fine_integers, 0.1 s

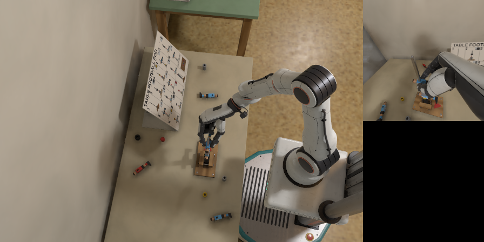R 465 -21 261, -3 67 -74, 100 5 1, 3, tips 23 49 176, 23 83 178, 9 64 89, -14 61 79, -31 59 72. Base. Camera 404 454 1759, 12 -34 -93, -97 -25 -4
46490,-2142,26062,-17380,-18398,-6729,275,2252,4943,17642,2301,8279,17803,936,6417,8902,-1423,6064,7928,-3134,5929,7233,0,0,0

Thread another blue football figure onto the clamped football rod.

46543,-2255,22748,-17503,-18409,-6716,14,2453,6762,17088,2517,6644,17189,927,6379,8903,-1470,6034,7925,-3044,5838,7280,-2,15,0
